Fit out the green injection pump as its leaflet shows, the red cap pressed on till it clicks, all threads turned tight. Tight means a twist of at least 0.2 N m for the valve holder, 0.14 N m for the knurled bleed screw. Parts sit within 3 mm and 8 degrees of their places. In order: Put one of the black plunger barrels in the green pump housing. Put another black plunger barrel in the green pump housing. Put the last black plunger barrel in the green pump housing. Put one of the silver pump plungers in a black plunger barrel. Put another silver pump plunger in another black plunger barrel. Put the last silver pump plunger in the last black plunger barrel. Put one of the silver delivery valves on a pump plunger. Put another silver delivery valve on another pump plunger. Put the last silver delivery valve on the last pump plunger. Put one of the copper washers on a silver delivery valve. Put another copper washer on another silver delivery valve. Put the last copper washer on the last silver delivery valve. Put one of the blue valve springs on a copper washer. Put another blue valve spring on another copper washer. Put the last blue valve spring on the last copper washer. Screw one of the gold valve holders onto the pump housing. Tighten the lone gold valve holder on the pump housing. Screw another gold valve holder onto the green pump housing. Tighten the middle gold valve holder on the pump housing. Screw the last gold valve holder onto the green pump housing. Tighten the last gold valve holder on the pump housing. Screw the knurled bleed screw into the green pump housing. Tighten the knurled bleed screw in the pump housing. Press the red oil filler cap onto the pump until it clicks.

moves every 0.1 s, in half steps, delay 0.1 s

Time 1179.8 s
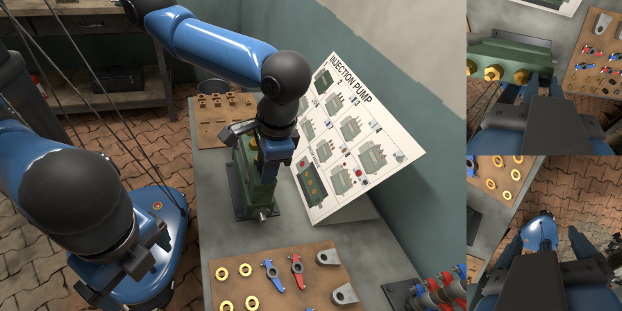C548 R466604281500600500445500417094e402568323 L520605331500600500496500400024e460541384

L500500500500610500500
L500500500500610500500
L500500500500610500500
L500500500500610500500
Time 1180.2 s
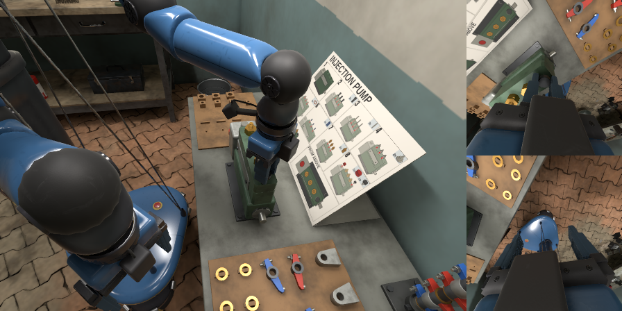C548 R466604281500600500445500417094e402568323 L520605331500600500417500445024e460541385

L500500500500610500500
L500500500500610500500
L500500500500610500500
L500500500500610500500
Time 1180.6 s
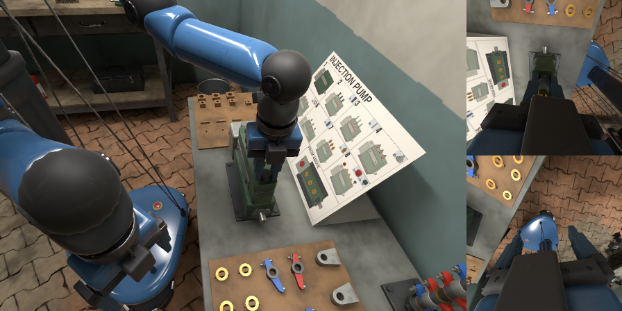C548 R466604281500600500445500417094e402568323 L520605331500600500401500515024e461541385

L500500500500610500500
L498500499500610500500
L498500499500612500500
L498500499500612500500
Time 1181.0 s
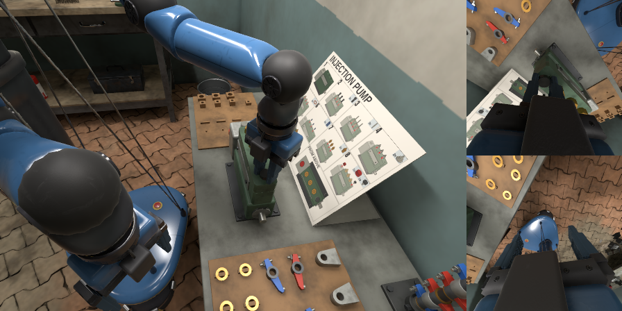C548 R466604281500600500445500417094e402568323 L520605331500600500445500584024e461540385

L498500499500610500500
L498500499500608500500
L498500499500604500500
L498500499500592500500
